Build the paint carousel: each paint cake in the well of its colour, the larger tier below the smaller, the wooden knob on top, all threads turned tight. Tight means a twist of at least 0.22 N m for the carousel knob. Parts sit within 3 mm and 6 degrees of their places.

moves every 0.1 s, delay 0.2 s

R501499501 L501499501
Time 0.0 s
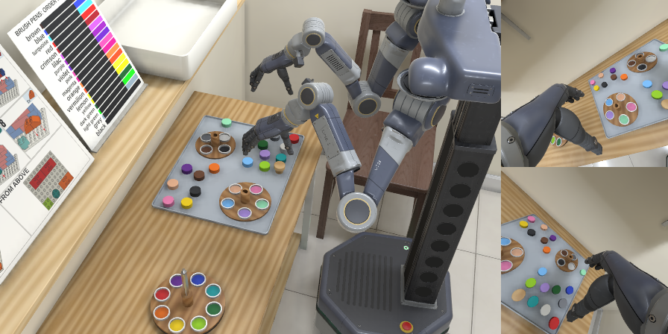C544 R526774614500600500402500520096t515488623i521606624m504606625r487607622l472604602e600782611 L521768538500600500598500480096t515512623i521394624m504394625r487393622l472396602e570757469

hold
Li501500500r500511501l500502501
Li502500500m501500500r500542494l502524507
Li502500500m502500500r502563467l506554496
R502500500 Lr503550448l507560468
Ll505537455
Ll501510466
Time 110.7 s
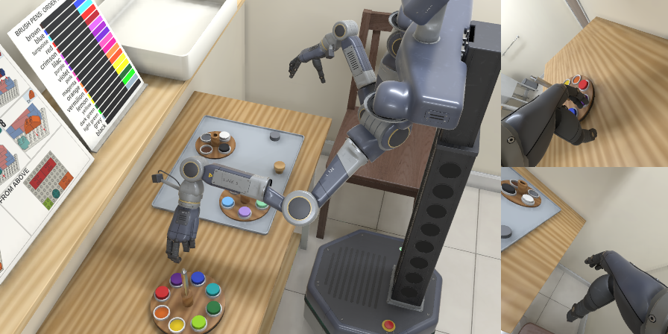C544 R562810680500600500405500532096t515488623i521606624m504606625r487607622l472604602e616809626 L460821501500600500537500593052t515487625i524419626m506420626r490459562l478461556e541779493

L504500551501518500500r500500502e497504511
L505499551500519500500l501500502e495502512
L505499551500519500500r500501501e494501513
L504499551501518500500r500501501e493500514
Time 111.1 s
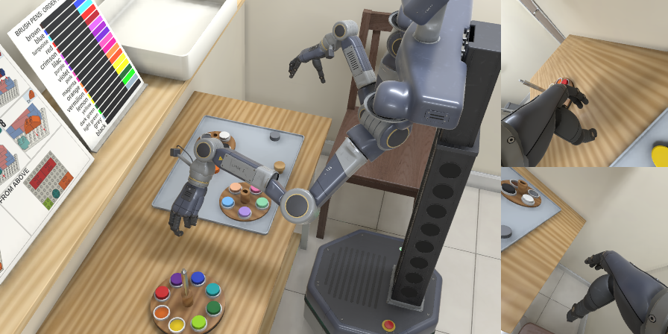C544 R562810680500600500405500532096t515488623i521606624m504606625r487607622l472604602e616809626 L461821521500600500558500581052t515487625i524419626m506420626r490459564l478461558e540780496

L505500551501518500500e492499516
L504499550500518500500e492498517
L504499550500518500500e491497518
L505500551501518500500e491496518
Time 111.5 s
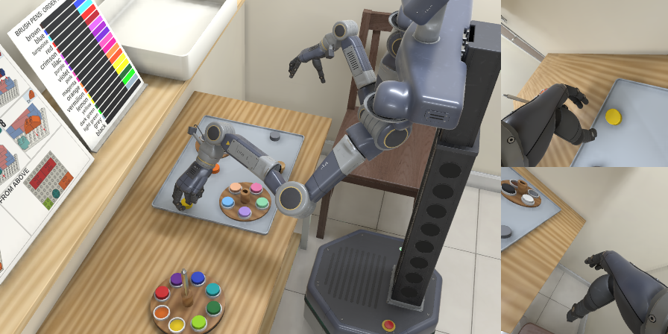C544 R562810680500600500405500532096t515488623i521606624m504606625r487607622l472604602e616809626 L464821544500600500579500562052t515487625i524419626m506420626r490460566l479461559e538780502

L505501550501518500500
L504504548500518500500
L504507544500517500500
L503510531501511500500
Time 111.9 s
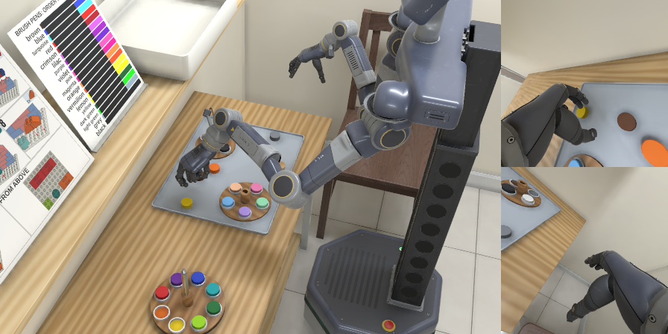C544 R562810680500600500405500532096t515488623i521606624m504606625r487607622l472604602e616809626 L466822566501600500593499537052t515487625i524419626m506420626r490460566l479461559e534779511

L502512516501506501500
L502510506
L501505501
hold
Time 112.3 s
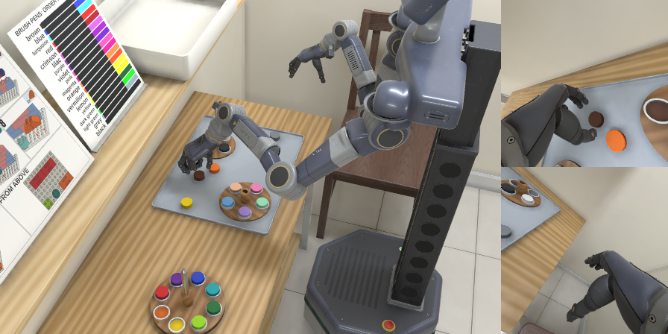C544 R562810681500600500405500532096t515488623i521606624m504606625r487607622l472604602e616809626 L467826581500600500598500520052t515487625i524419626m506420626r490460566l479461559e533779517

L501500499
hold
hold
hold
hold
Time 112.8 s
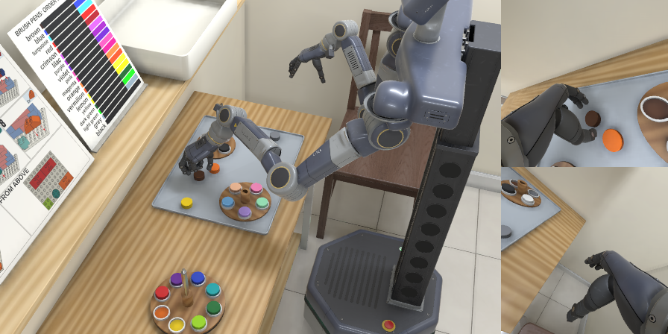C544 R562810680500600500405500532096t515488623i521606624m504606625r487607622l472604602e616809626 L467828581500600500598500519052t515487625i524419626m506420626r490460566l479461559e534780518

hold
L500499499
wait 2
L501500499
hold
L502503500t500492500i500509500m500509500e498498500
L502510500t500488500i500513500m500512500
L501513500t500488500i500513500m500512500
L501510500t500495499i500507499m500506499
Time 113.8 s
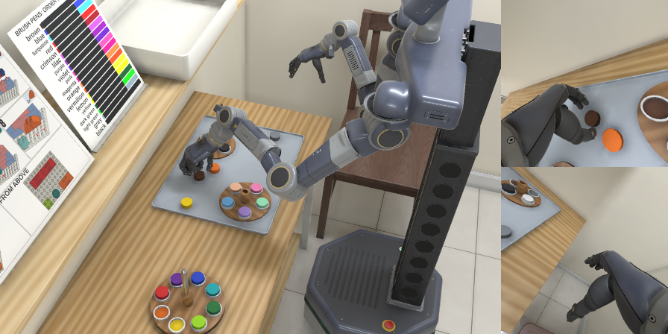C544 R562810680500600500405500532096t515488623i521606624m504606625r487607622l472604602e616809626 L467830581500600500598500519038t515481625i524427626m506428626r490460566l479461559e534780517

L502505500m500503499
L502503499t500495499i499503499
Lt500490498i499505499m500504499r500500497l500500498
Lt501489498
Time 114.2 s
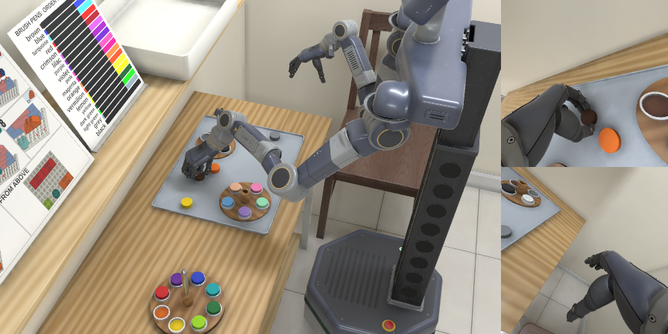C544 R562810680500600500405500532096t515488623i521606624m504606625r487607622l472604602e616809626 L467833581500600500598500519029t515477624i524433625m506432625r490460566l479461559e534781518

L502498500i499505499r500500497l501500497
L502492501m500505499r500500497
L502484510500503500500l501499498
L504479524500507500500r500500497l500500498
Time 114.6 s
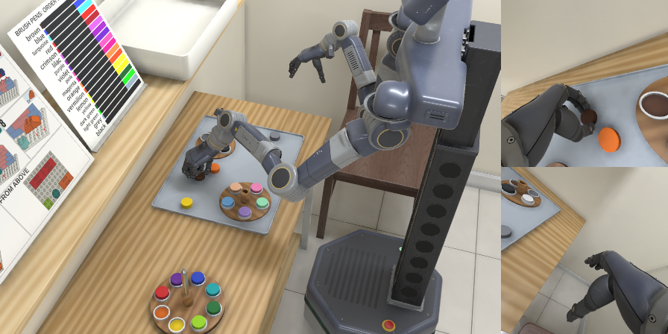C544 R562810680500600500405500532096t515488623i521606624m504606625r487607622l472604602e616809626 L467832581500600500598500519027t515475624i524433625m506433625r490460562l479461556e534781518

L506482535500510500500
L507490542500511500500r500500497l500500498e491487525
L506496544500511500500
L506500543500511500500t500490498r500499498l500499498
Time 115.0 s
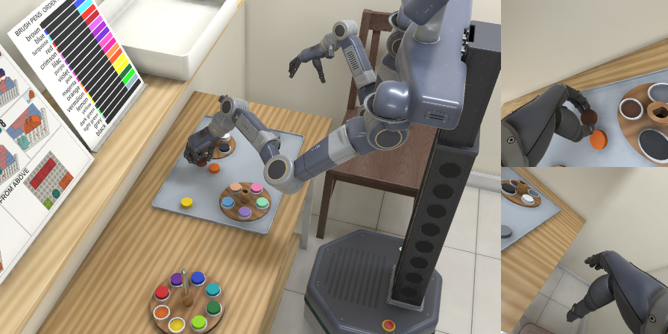C544 R562810680500600500405500532096t515488623i521606624m504606625r487607622l472604602e616809626 L469825593500600500600500508027t515475624i524433625m506433625r491460559l479461554e532778523

L506503535501508500500
L505505522501504500500
L503505511r499499499l500499499
L501504503500501501500
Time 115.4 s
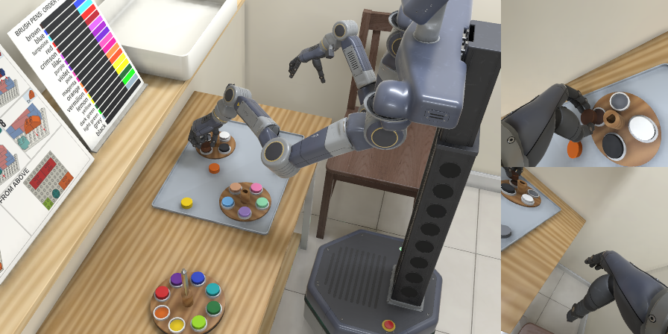C544 R562810681500600500405500532096t515488623i521606624m504606625r487607622l472604602e616809626 L472826610501600500600499494027t515475624i524433625m506433625r491459557l479460552e531774535

L500502499
Lt501490498m500505498r500498499
hold
hold
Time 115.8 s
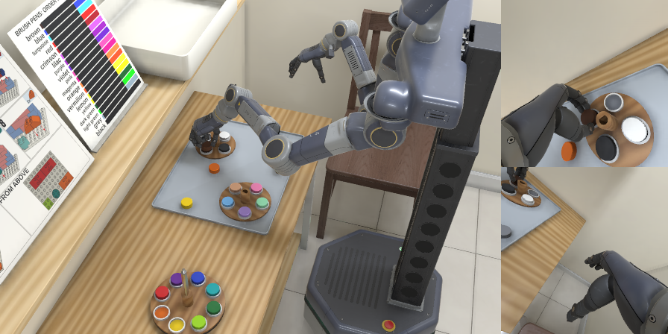C544 R562810680500600500405500532096t515488623i521606624m504606625r487607622l472604602e616809626 L472828612500600500600500493027t515475624i524433625m506433625r490458556l478459551e531774537

L500501500
L499503500
L500505500
L501506499
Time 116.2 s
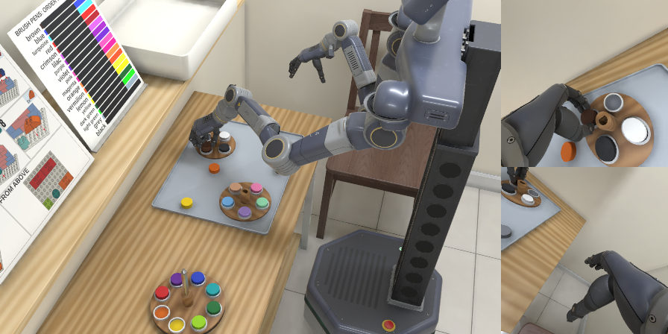C544 R562810681500600500405500532096t515488623i521606624m504606625r487607622l472604602e616809626 L472828612500600500600500493027t515476624i524433625m506433625r490457556l478459551e531774537

L501504499
hold
hold
L501500499t500492498i500504499m500503498
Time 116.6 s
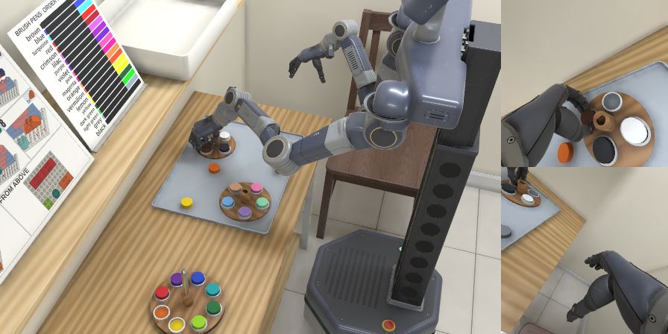C544 R562810681500600500405500532096t515488623i521606624m504606625r487607622l472604602e616809626 L472831612500600500600500493027t515476624i524434625m506433625r490457556l478459551e532775538

L501501499501500500500t500497500i500501500m500501500
Lt500501500i500499500m500499500
L501498499t500502500i500498500m500498500
L502491500t500503500i500496500m500497500
L506482501500501500500t500504500i500496500m500496500e495493497
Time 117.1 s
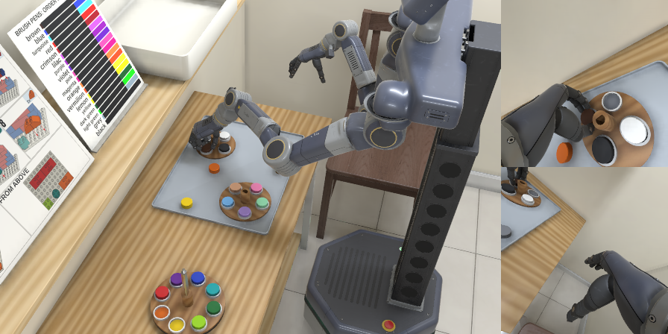C544 R562810681500600500405500532096t515488623i521606624m504606625r487607622l472604602e616809626 L472831612500600501600500493029t515477625i524433626m506432625r490457556l478459551e532775538

L520475505500503500500t500510500i500489500m500489500r500502504l500501502
L535473509500505500500t500508500r500501503l501502505
L547482513500506500500r500502507l500501504
L552493515500507500500r500501504
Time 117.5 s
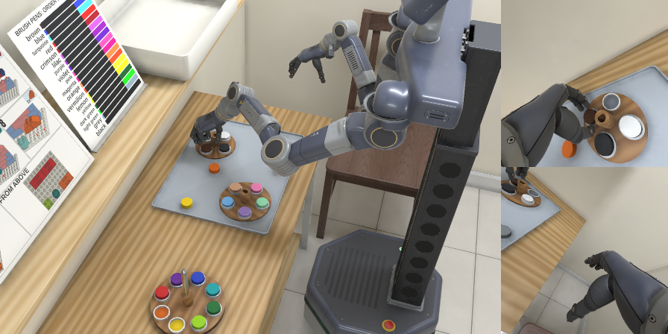C544 R562810681500600500405500532096t515488623i521606624m504606625r487607622l472604602e616809626 L476824613500600501600500491041t515482625i524426626m506426625r490457557l478459552e531773536

L554500516499507500500r500500504l500500502e506508504
L553503516499506500500r500500502e506506508
L554504516500506499500r500500502l500500502e508508510
L553504515500506499500r500500502e508508511
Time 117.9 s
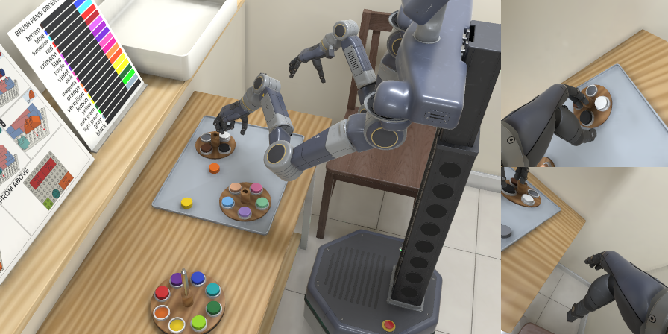C544 R563810681500600500405500532096t515488623i521606624m504606625r487607622l472604602e616809626 L500820620499600500598501480052t515487625i524420626m506419625r490459563l478460557e534778536

L552507515500506500500r500500502l501500502e509508513
L548510514500506500500r500501501l501500501e510508514
L535511510500505499500
L520511505l500501501
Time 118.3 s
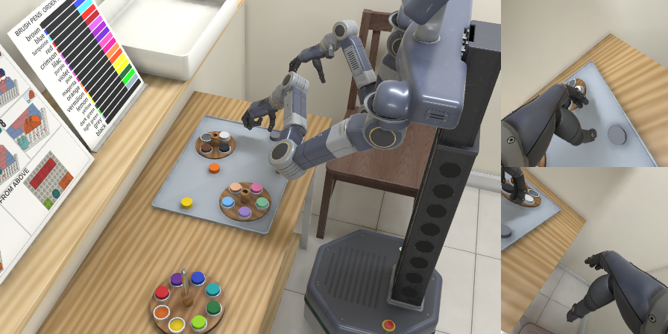C544 R563810681500600500405500532096t515488623i521606624m504606625r487607622l472604602e616809626 L524823627500600500596501471052t515487625i524420626m506419625r490459566l479460559e538782542

L508509501
L502506500
hold
hold
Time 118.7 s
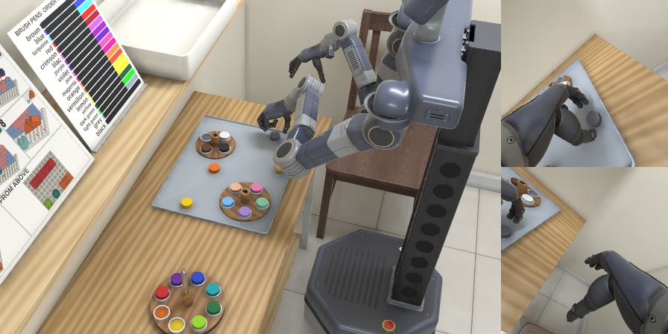C544 R563810681500600500405500532096t515488623i521606624m504606625r487607622l472604602e616809626 L531827629500600500595500468052t515487625i524420626m506419625r490460566l479461560e540783543

hold
L501506499t500491500i500509500m500508500
L501513499500500501500t500488500i500512500m500512500
L501513499t500488500i500513500m500512500
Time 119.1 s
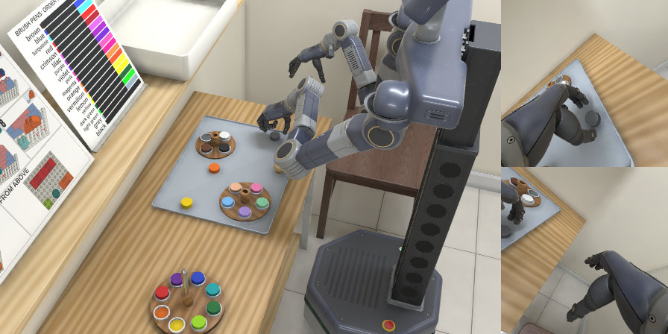C544 R562810681500600500405500532096t515488623i521606624m504606625r487607622l472604602e616809626 L531828629501600500595500468052t515487625i524420626m506419625r490460566l478461560e540784543

L500507499t500496500i500506500m500505500
L501503499t500496500i500503500m500504500
Lt501497499i499502499m500501499l500500499
Lt501492498i499504499m500503499r500499498l501499498
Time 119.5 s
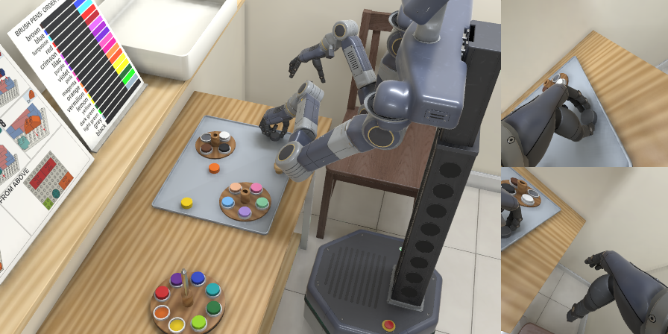C544 R562810681500600500405500532096t515488623i521606624m504606625r487607622l472604602e616809626 L531832629500600500595500468029t515476625i524433626m506431625r490460566l478461560e541785543

L501499499t501490497i499505498m500504498r500500497l501500497
L500491499r500500497l501499497
L497481499500499500500i499506499m500506499r500500497e493492502
L487468498500496500500m500505499r500500497l500500498e489485505
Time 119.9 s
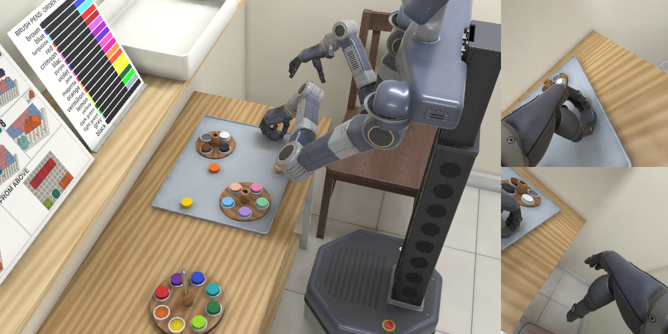C544 R562810681500600500405500532096t515488623i521606624m504606625r487607622l472604602e616809626 L532832629500600500595500468027t515475624i524433625m506432625r490460563l479461557e541785543

L476460498500493500500r500500497l500500498e487482506
L464464498500492500500e487481505
L454473497500492500500r500500497l500499498e488482503
L448482496500492500500e489483502
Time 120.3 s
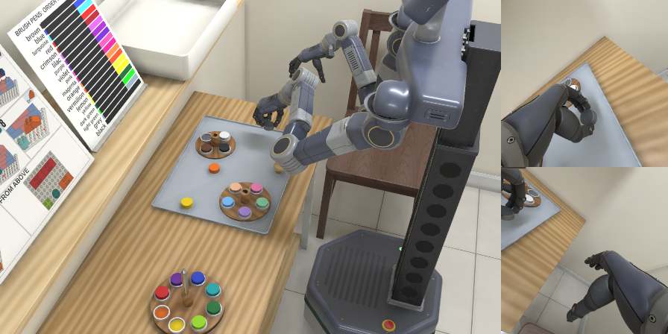C544 R563810681500600500405500532096t515488623i521606624m504606625r487607622l472604602e616809626 L521817629500600500597500477027t515475624i524434626m506432625r490460560l479460554e536778545

L447488496500492500500e491484503
L446491497500492500500t500490498r499499499l500499498e493484506
L447493497500492501500e494483509
L447499496501492501500e496484512
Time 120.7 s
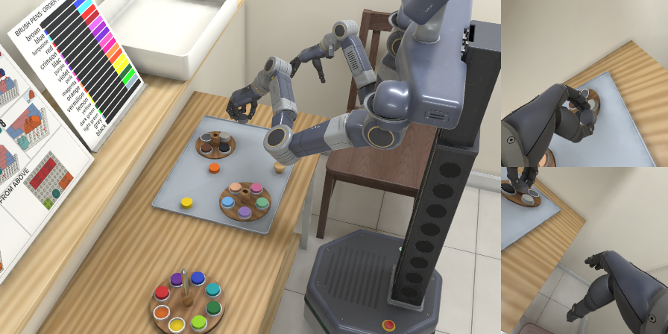C544 R562810681500600500405500532096t515488623i521606624m504606625r487607622l472604602e616809626 L500811628501600500599499487027t515475624i524434626m506432625r490460558l479459553e533772546

L449509497501492501500r500499499e500487516
L459525498500492501500e506493521
L472536498500493501500e509498522
L485533498500495501500r500498499
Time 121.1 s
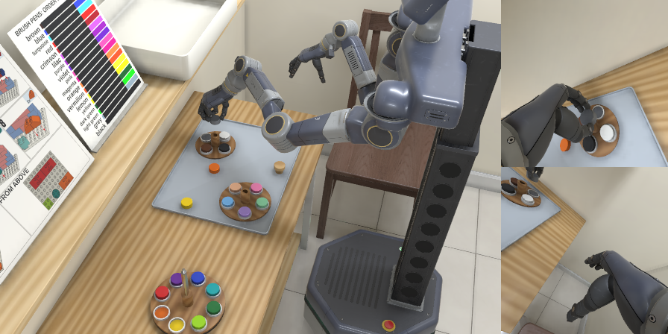C544 R562810680500600500405500532096t515488623i521606624m504606625r487607622l472604602e616809626 L475816628501600500600499501027t514475624i524434626m506432625r490459557l478458551e532765554

L495524499
L501514499501499501500
L502507499
hold
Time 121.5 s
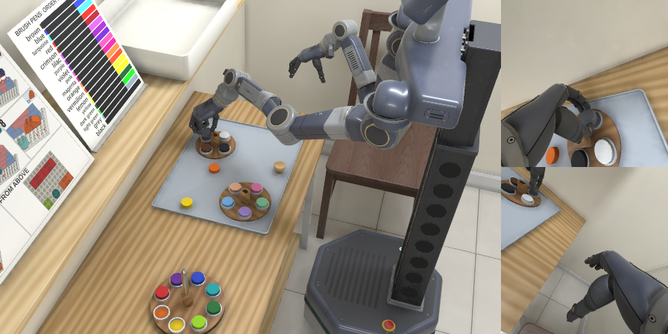C544 R562810681500600500405500532096t515488623i521606624m504606625r487607622l472604602e616809626 L471827627501600500600499506027t514475624i524434626m506432625r490457556l478458551e535765559

L501500499
hold
hold
L501501499
L500503499
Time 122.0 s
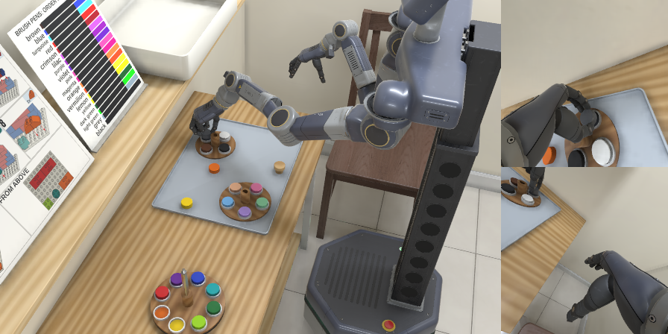C544 R562810681500600500405500532096t515488623i521606624m504606625r487607622l472604602e616809626 L471828628500600500600500506027t514475624i524434626m506432625r490457556l478458551e535766559

L501505500
L501505500
L501503499
hold
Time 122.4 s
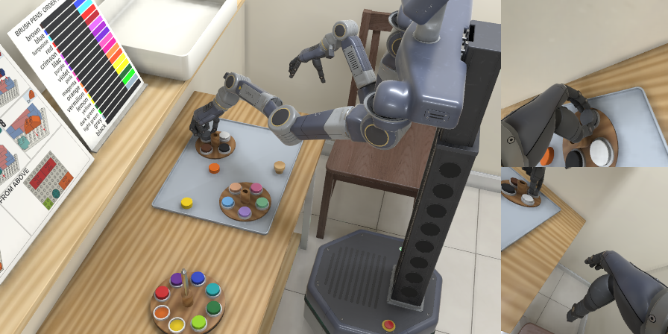C544 R562810681500600500405500532096t515488623i521606624m504606625r487607622l472604602e616809626 L471830628500600500600500506027t514475624i524434626m506432625r490457556l478458551e536766560

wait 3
L501500498t501493499i500504499m500504499
L501501499t500498500i500501500m500501500
Lt500501500i500499500m500499500
L501498499t500502500i500498500m500498500
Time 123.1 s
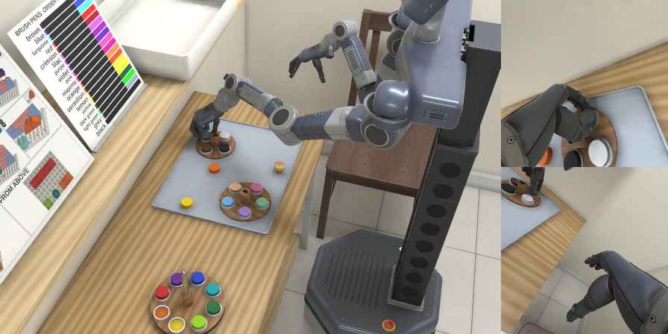C544 R562810681500600500405500532096t515488623i521606624m504606625r487607622l472604602e616809626 L471831628500600500600500506028t514476624i524434626m506432625r490457556l478458551e536766560

L501492498t500503500i500496500m500497500
L501484498t500504500i500495500m500496500
L501472496t501509500i500488500m500490500r500502504l500500503
L502462491t501507500r500501503l500501503
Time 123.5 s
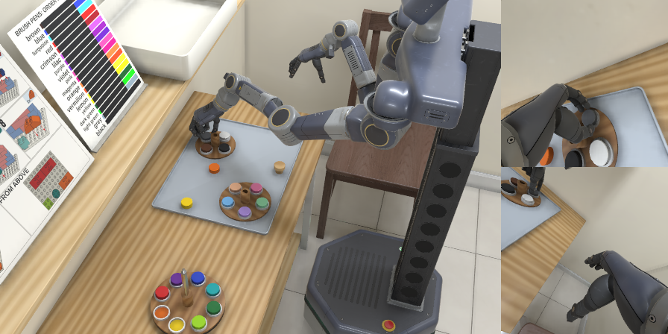C544 R562810681500600500405500532096t515488623i521606624m504606625r487607622l472604602e616809626 L471829628500600500600500506034t514479624i524431626m506429626r490457556l478458551e536766560

L505463479499500500500r500502506l501502506
L508472467r500501504e487504463
L510489459t500501500r500500504l500500503e491512456
L511504455r500500502l500500502e498519454
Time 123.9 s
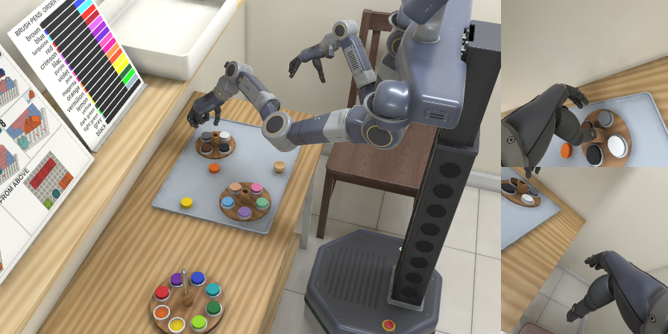C544 R563810681500600500405500532096t515488623i521606624m504606625r487607622l472604602e616809626 L473813620499600500600501506051t515486624i524420626m506420626r490459562l479461557e530766547

L511515454r500500502e505523456
L510520456r500500502e509523459
L510523460r500500502l500500501e512522463
L509523465r500501501e514519468
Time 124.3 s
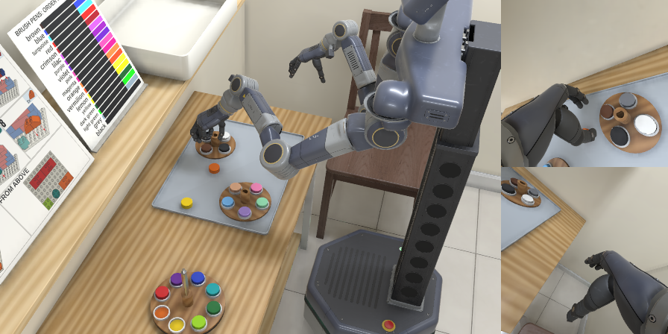C544 R562810680500600500405500532096t515488623i521606624m504606625r487607622l472604602e616809626 L477818600500600500600500506052t515487624i524420626m506420626r490459565l478461559e531775527

L506519476r500501501
L504514488
L502509495
L501505499
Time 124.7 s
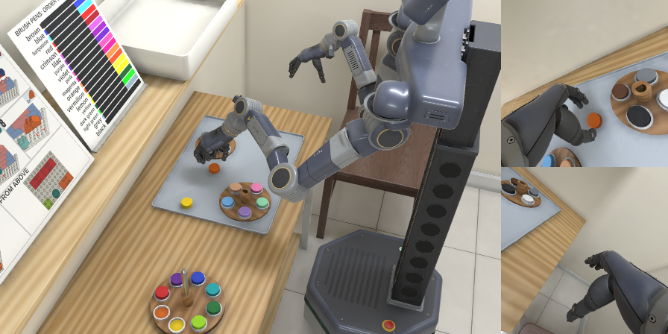C544 R562809680500600500405500532096t515488623i521606624m504606625r487607622l472604602e616809626 L479826589500600500600500506052t515487624i524420626m506420626r490460566l478460559e535781518

L500502500
hold
L501499499
hold
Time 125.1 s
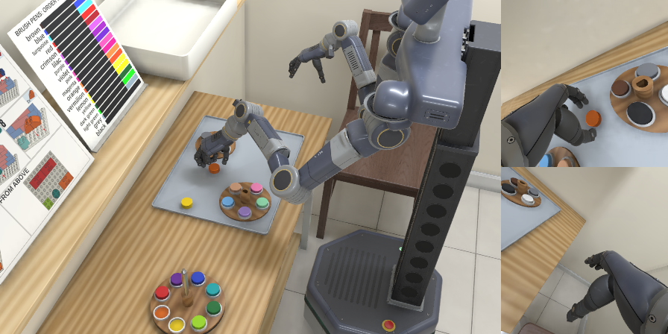C544 R562810680500600500405500532096t515488623i521606624m504606625r487607622l472604602e616809626 L479828589500600500600500506052t515487624i524420626m506420626r490460566l478460559e536783517

L501501500t500496500i499505500m500505500
L501507501t500488500i499513500m500512500
L501512501t500488500m500512500
L501511500t500489500i500507500m500506500
L501507500t500497500i500504500m500504500
L501504499t500500499i500503499m500502499
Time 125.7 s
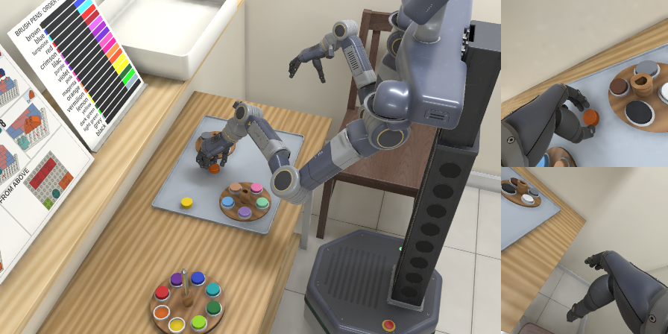C544 R562810680500600500405500532096t515488623i521606624m504606625r487607622l472604602e616809626 L479831589500600499600500506032t515477624i523430626m506430626r490460566l478460559e537784518

Lt501496499i500504499m500504499r500500498l501500499
Lt501490498i500505499m500505498r500500497l501500497
L501499499r500500497
L501492498t501490498i499505499m500505499r500500497l501500497
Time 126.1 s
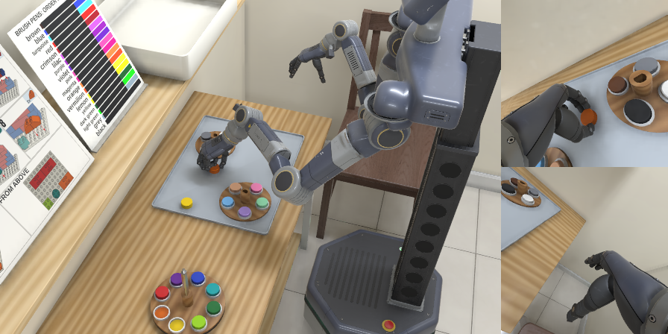C544 R562810680500600500405500532096t515488623i521606624m504606625r487607622l472604602e616809626 L479833589500600500600500506028t515476624i524433625m506433625r490460565l479460559e537784518

L499483494r500500497
L495474482r500500497l500500498e496492484
L492470468r500500497l500500498e498492475
L488477457e504496469
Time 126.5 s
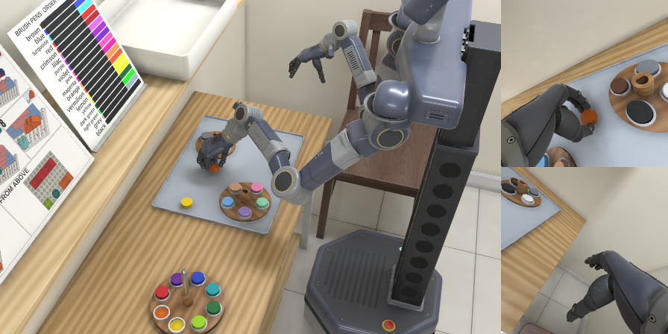C544 R562810681500600500405500532096t515488623i521606624m504606625r487607622l472604602e616809626 L479829588500600499600500506027t515475624i524433626m506433626r490460562l479460556e537784517

L486487450r500499497l500499498e510499467
L485494448e513501467
L485499448e515501469
L485500448r499499499l500499499e516500472
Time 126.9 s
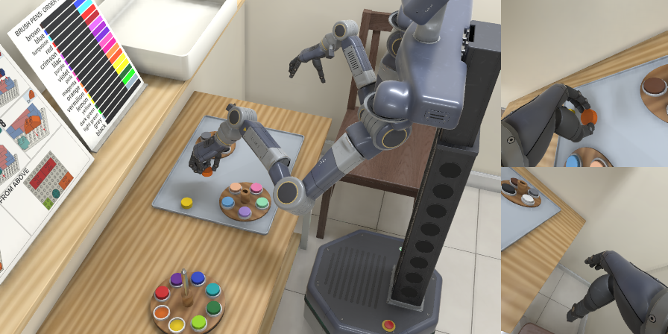C544 R562809680500600500405500532096t515488623i521606624m504606625r487607622l472604602e616809626 L473820571500600500600500506027t515475624i524433626m506433626r491460559l479460553e538782504

L485499447e515499474
L485500447e514498476
L485500448r500498499l500499499e513497479
L485499448e511495481
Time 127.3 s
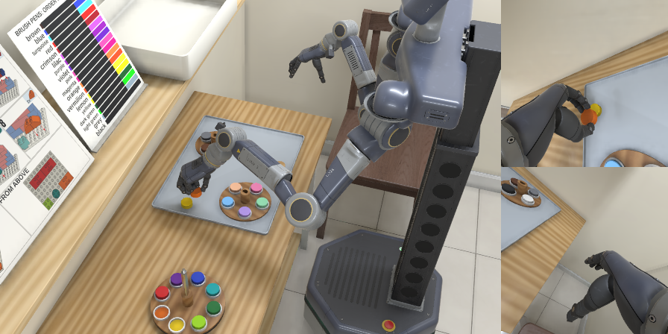C544 R562810680500600500405500532096t515488623i521606624m504606625r487607622l472604602e616809626 L466820547500600500600500506027t515475624i524433626m506433626r490459557l478459552e545782491

R501500500 L485499448e510494483
L486499448e508493485
L486499448e506492487
L485499448e503491489
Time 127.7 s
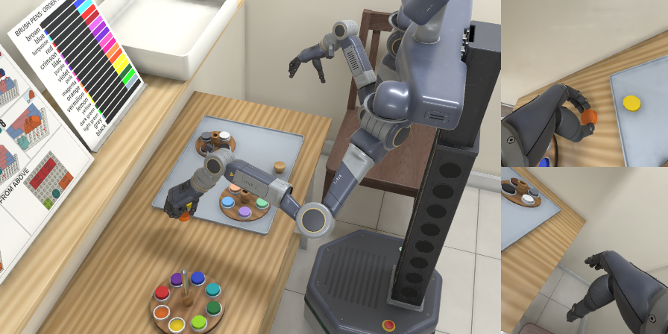C544 R562809680500600500405500532096t515488623i521606624m504606625r487607622l472604602e616809626 L457820521500600500600500506027t515475624i524433626m506433626r490457556l478458551e551779481

L485499449e500490491
L485499449e498489492
L486499449e495487494
L487499448e493487497
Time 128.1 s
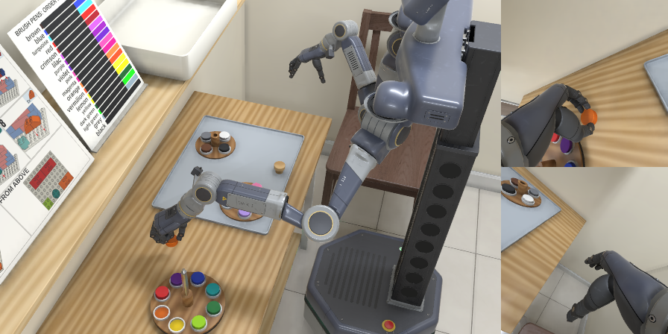C544 R562810680500600500405500532096t515488623i521606624m504606625r487607622l472604602e616809626 L451820501500600500600500506027t515475624i524433626m506433626r490457556l478458551e551776477

L488499448500500501500e490486499
L491499447
L497499447
L509502451
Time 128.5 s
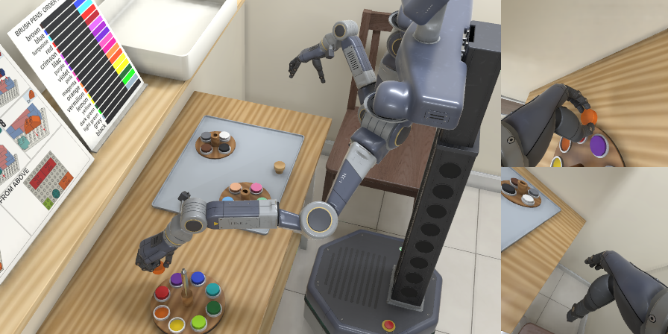C544 R562809680500600500405500532096t515488623i521606624m504606625r487607622l472604602e616809626 L443820475500600500600500506027t515475624i524433626m506433626r490457556l478458551e547768475

L519505457
L518510471
L510512486
L504510496
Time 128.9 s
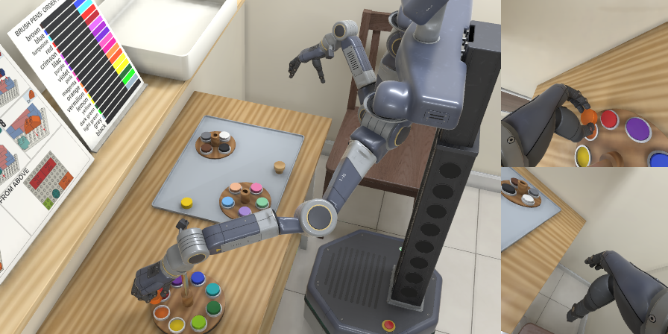C544 R562810680500600500405500532096t515488623i521606624m504606625r487607622l472604602e616809626 L446822456500600500600500506027t515475624i524433626m506433626r490457556l478458551e548767474

L501505500
L501501501
hold
hold
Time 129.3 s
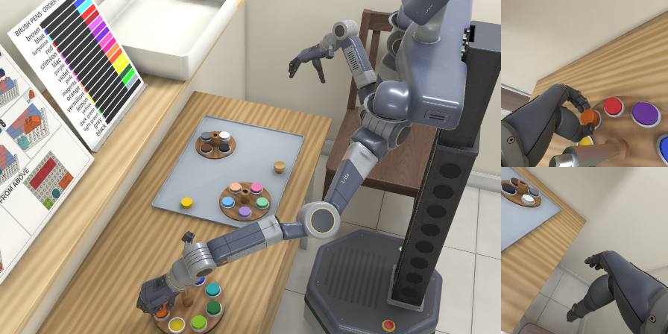C544 R562810680500600500405500532096t515488623i521606624m504606625r487607622l472604602e616809626 L448826452500600500600500506027t515475624i524433626m506433626r490457556l478458551e549768474

hold
hold
hold
L501498502
hold
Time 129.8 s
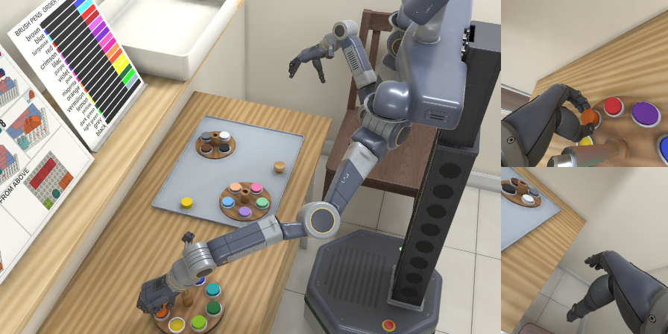C544 R562810680500600500405500532096t515488623i521606624m504606625r487607622l472604602e616809626 L448827452500600500600500506027t515475624i524433626m506433626r490457556l478458551e549768474

hold
L502499501
hold
hold
L502500500
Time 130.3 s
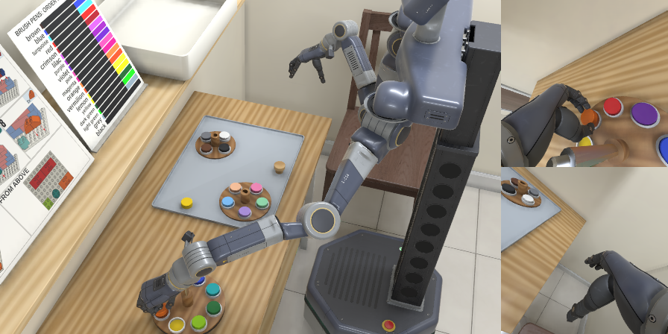C544 R562810680500600500405500532096t515488623i521606624m504606625r487607622l472604602e616809626 L448826452500600500600500506027t515475624i524433626m506433626r490457556l478458551e549769474

L503502499
L502504499
L502505500
L501503502
